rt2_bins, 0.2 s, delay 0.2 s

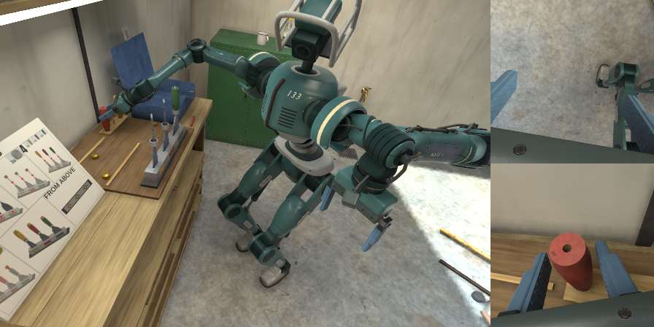R 612 -500 861, 77 -28 -57, -35 -94 0, 48. L 310 471 1043, 0 0 -100, 0 -100 0, 110. Base. Camera 755 639 1481, -50 -61 -61, -82 55 13

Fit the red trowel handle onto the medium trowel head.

0 128 128 128 128 128 128 254 128 128 128 128 128 128 0 128 128 128
